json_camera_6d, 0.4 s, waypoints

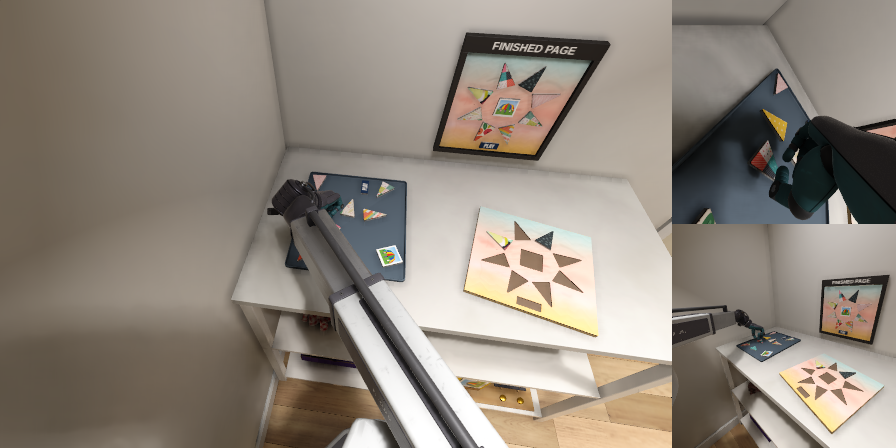R -19 -10 950, 33 65 68, 25 -76 60, 0, tips 18 36 104, 19 58 104, 7 37 86, -8 32 78, -18 32 70. Base. Camera 770, 0 -62 -78
{"arm": {"position": [-0.019, -0.010, 0.950], "rotation": [-0.909, 0.032, 0.415, 0.248, -0.760, 0.602], "gripper": 0.000, "thumb": [0.018, 0.036, 0.104], "index": [0.019, 0.058, 0.104], "middle": [0.007, 0.037, 0.086], "ring": [-0.008, 0.032, 0.078], "little": [-0.018, 0.032, 0.070]}, "base": [0.000, 0.000, 0.000]}

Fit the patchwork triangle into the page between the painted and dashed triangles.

{"arm": {"position": [-0.017, -0.008, 0.949], "rotation": [-0.909, 0.032, 0.415, 0.248, -0.760, 0.601], "gripper": 0.014, "thumb": [0.017, 0.024, 0.105], "index": [0.017, 0.072, 0.105], "middle": [0.007, 0.037, 0.087], "ring": [-0.008, 0.032, 0.078], "little": [-0.018, 0.032, 0.071]}, "base": [0.000, 0.000, 0.000]}
